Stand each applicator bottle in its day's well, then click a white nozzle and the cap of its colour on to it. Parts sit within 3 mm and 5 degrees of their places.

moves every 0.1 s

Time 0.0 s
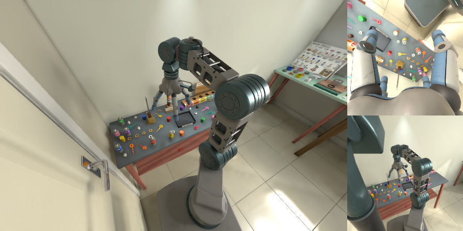C547 R497606365500600500403500477161t500407658i593500658m500593658r407500658e542550311

Rt500501500i499500500m500499500r501500500
R500501501t500512500i488500500m500488500r512500500e503501504
R500502501e508502509
R501502499t500511499i489500499m500489499r511500499e508502508
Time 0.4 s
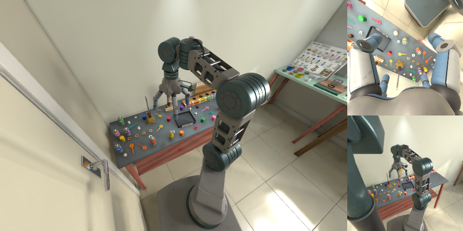C547 R497607365500600500403500477146t500418658i583500658m500583658r417500658e543550313

Rt500511499i490500499m500490499r510500499e505501504
Rt500512500i489500500m500489500r511500500
Rt500512500i488500500m500488500r512500500
R500501500t500513500i488500500m500488500r512500500
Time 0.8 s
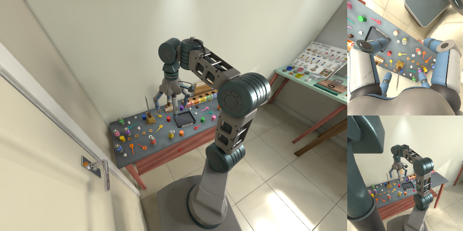C547 R497607365500600500403500477118t500433657i570500658m500570658r430500658e544551314

Rt500512500i488500500m500488500r512500500
Rt500512500i488500500m500488500r512500500
Rt500512500i488500500m500488500r512500500
Rt500512500i488500500m500488500r512500500
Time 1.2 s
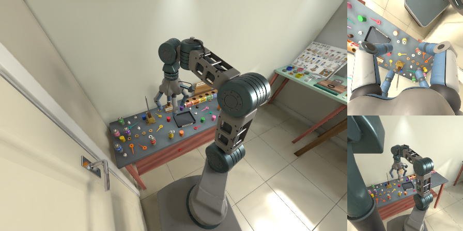C547 R497607365500600500403500477088t500449657i555500658m500555658r445500658e544551314

R500497500t500512500i488500500m500488500r512500500e500497499
R500489500t500512500i488500500m500488500r512500500e500489499
R500481500t500512500i488500500m500488500r512500500e499481500
R500477500t500511500i487500500m500487500r513500500e499478500
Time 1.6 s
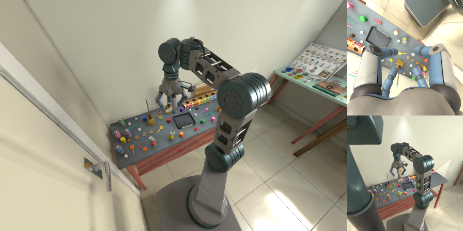C547 R497607365500600500403500477058t500464658i541500658m500541658r459500658e544552314

R500478501t500505500i488500500m500488500r512500500e500478501
R500484500t500503500i494500500m500494500r506500500e501484501
Ri498500499m500498499r502500499
Rt500508498i491500497m500491497r509500497
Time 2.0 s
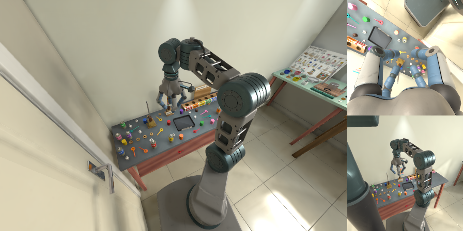C547 R497607365500600500403500477045t500469657i533500657m500533657r467500657e544551314

Rt500501500i498500500m500498500r502500500
hold
hold
B501500498
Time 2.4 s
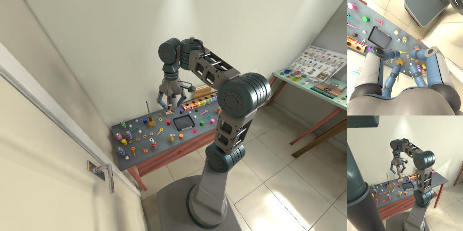C547 R497607365500600500403500477042t500470657i530500657m500530657r470500657e544551314

Rt500499500 B506500489
B514500472
R501501502 B523499455
B529498442
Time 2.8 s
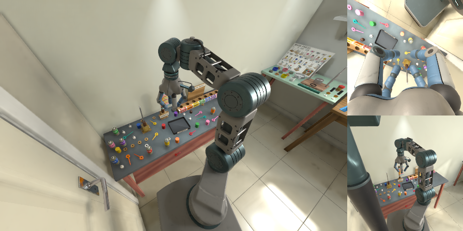C547 R497607365500600500403500477043t500469657i531500657m500531657r469500657e543551313

B532498438
R501500500 B531498440
B528498446
B523499457
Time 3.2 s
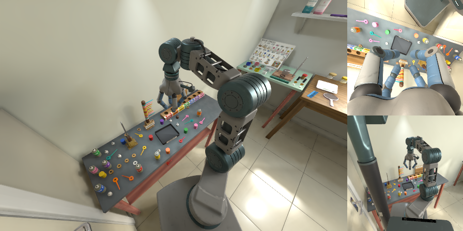C547 R497607365500600500403500477043t500469657i531500657m500531657r469500657e544551313

B515499474
R499499499 B506500490
R498499498 B501500496
B500500492
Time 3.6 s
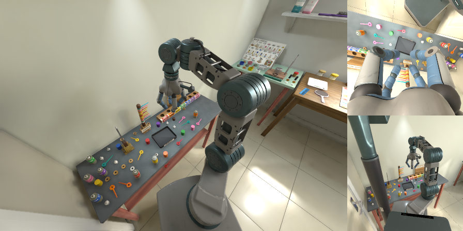C547 R497607365500600500403500477043t500469657i531500657m500531657r469500657e544551314

B502500483
B503500474
R501500501 B504500468
R501500500 B504500463
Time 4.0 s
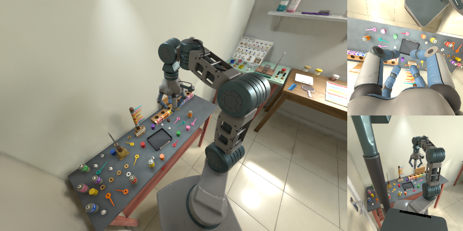C547 R497607365500600500403500477043t500469657i531500657m500531657r469500657e543551314

R501500500 B505500457
B506499452
B507499446
B508499442
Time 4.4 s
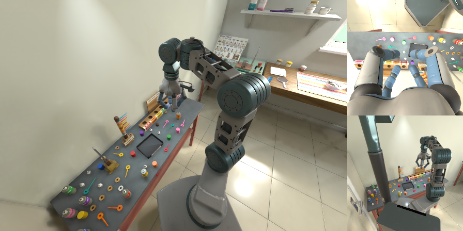C547 R497607365500600500403500477043t500469657i531500657m500531657r469500657e543551313

R501500500 B508499438
B508499434
B509499430
B510499426
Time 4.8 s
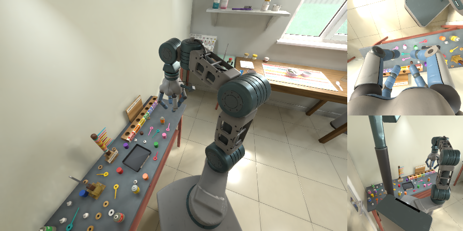C547 R497607365500600500403500477043t500469657i531500657m500531657r469500657e543551313

R500500501 B510499423
B510499421
B510499420
B510499419
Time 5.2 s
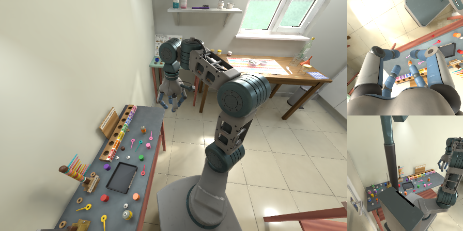C547 R497607365500600500403500477043t500469657i531500657m500531657r469500657e543551313

B510499418
B510499418
B510499418
B510499419
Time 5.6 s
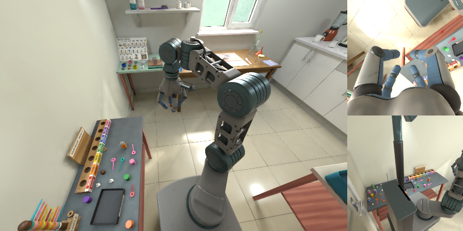C547 R497607365500600500403500477043t500469657i531500657m500531657r469500657e543551313

B510499421
B510499424
B510499426
B509499429
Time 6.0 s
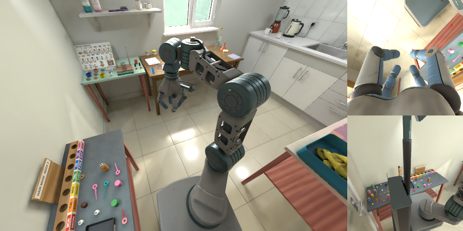C547 R497607365500600500403500477043t500469657i531500657m500531657r469500657e543551313

B508499432
B508499436
B507499441
B507499446
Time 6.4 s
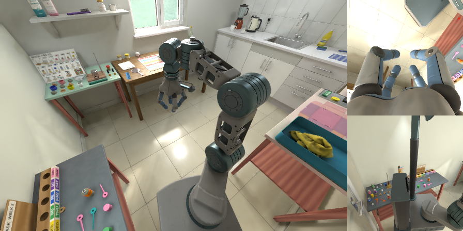C547 R497607365500600500403500477043t500469657i531500657m500531657r469500657e543551313

B506499451
B505499457
B504499463
R499499499 B504499468
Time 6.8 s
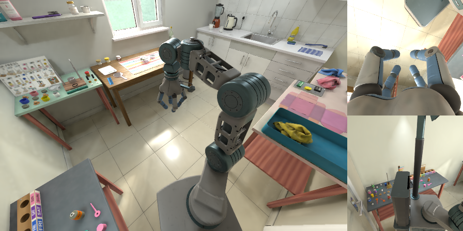C547 R497607365500600500403500477043t500469657i531500657m500531657r469500657e544551314

B503499474
B502499481
B501499488
R499500500
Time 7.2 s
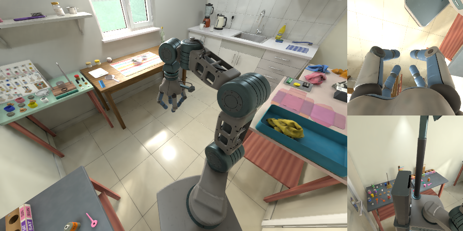C547 R497607365500600500403500477043t500469657i531500657m500531657r469500657e544551314

R499500500 B501499501
B501499506
B502499512
B503499517
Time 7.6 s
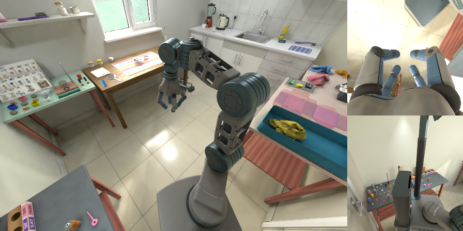C547 R497607365500600500403500477043t500469657i531500657m500531657r469500657e544551314

B504499523
B505499528
B506499533
R499500500 B507499537
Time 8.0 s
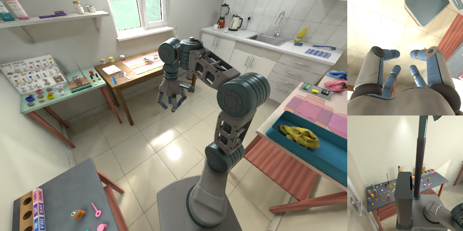C547 R497607365500600500403500477043t500469657i531500657m500531657r469500657e545551313

B508499542
B509500547
B510500552
B511500557
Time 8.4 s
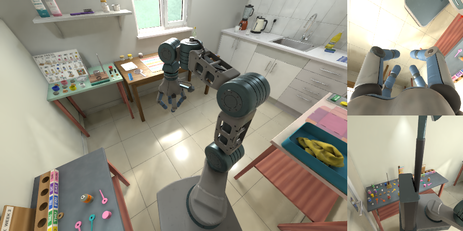C547 R496607365500600500403500477043t500469657i531500657m500531657r469500657e545551313

B512500561
B513500566
B513500570
R499500499 B513500574
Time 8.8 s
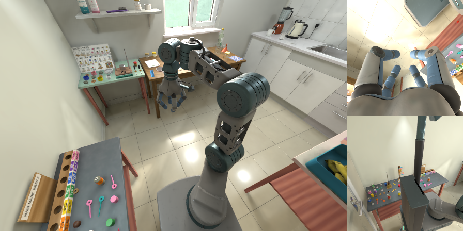C547 R496607365500600500403500477043t500469657i531500657m500531657r469500657e546551313

B514500577
B515501579
B516501583
B516501585
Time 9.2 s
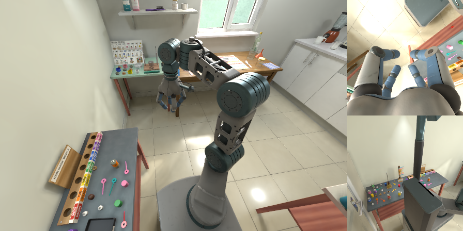C547 R496607365500600500403500477043t500469657i531500657m500531657r469500657e546551313

B517501587
B517501589
B517501591
B517501592
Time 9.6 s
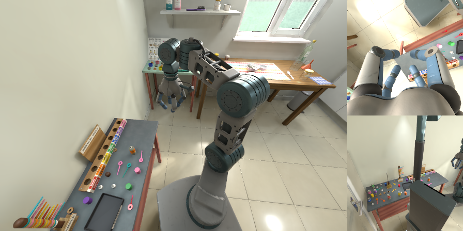C547 R496607365500600500403500477043t500469657i531500657m500531657r469500657e546551313

B518501592
B518501592
B518501593
B517502593
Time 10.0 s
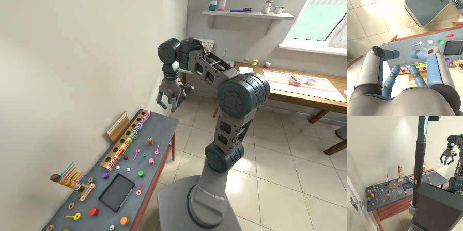C547 R496607365500600500403500477043t500469657i531500657m500531657r469500657e546551312

B517502593
B517502590
B518502588
B517502587
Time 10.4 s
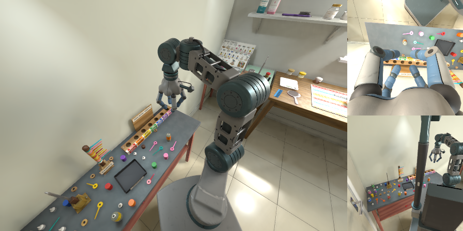C547 R496607365500600500403500477043t500469657i531500657m500531657r469500657e546551312

B516502585
B516502582
B516502579
B515501577
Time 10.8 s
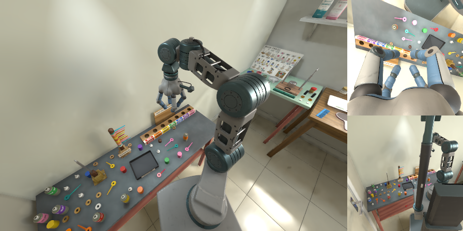C547 R496607365500600500403500477043t500469657i531500657m500531657r469500657e546551312

B514501573
B514501570
B514501567
B513501563
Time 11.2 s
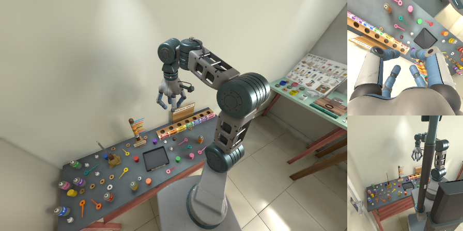C547 R496607365500600500403500477043t500469657i531500657m500531657r469500657e545551313

B511501559
B510501555
R501499500 B510501551
B510501546
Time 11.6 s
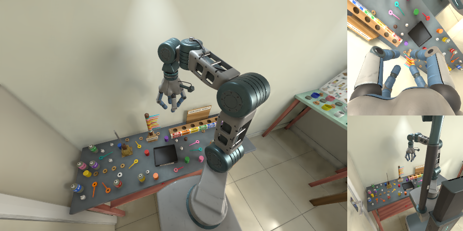C547 R496607365500600500403500477043t500469657i531500657m500531657r469500657e545551313

B509501541
B507501536
R500500500 B506501531
B505501526
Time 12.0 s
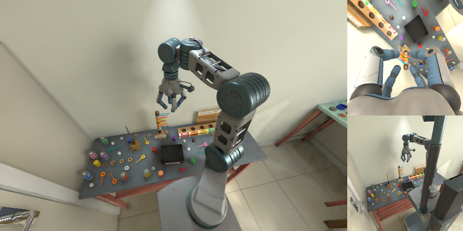C547 R496607365500600500403500477043t500469657i531500657m500531657r469500657e545551313

B505501521
R501500500 B504501517
B502501512
R501500500 B501501507
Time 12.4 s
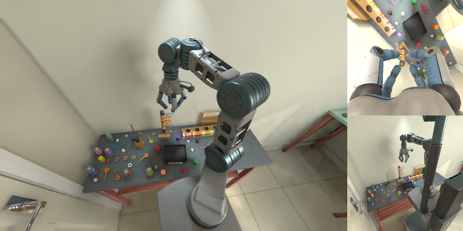C547 R497607365500600500403500477043t500469657i531500657m500531657r469500657e544551314

hold
hold
hold
R500499500 B500500500
R499496502e493498491
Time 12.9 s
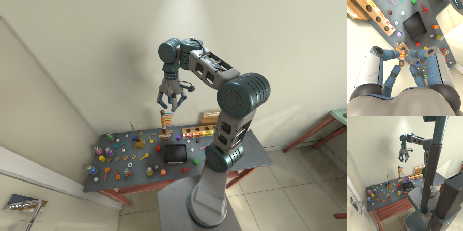C547 R497607365500600500403500477043t500469657i531500657m500531657r469500657e544551314

R498493499e488497483
R494492491e490499484
R492492486
R488502484
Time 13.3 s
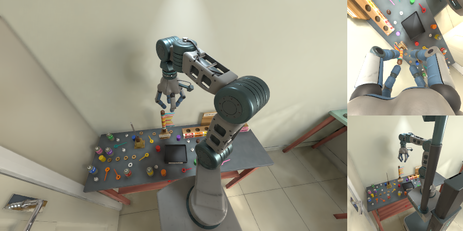C547 R495604363500600500403500477043t500469657i531500657m500531657r469500657e541550308

R483513480e504500497
R479523474e506500498
R479529471
R477534470
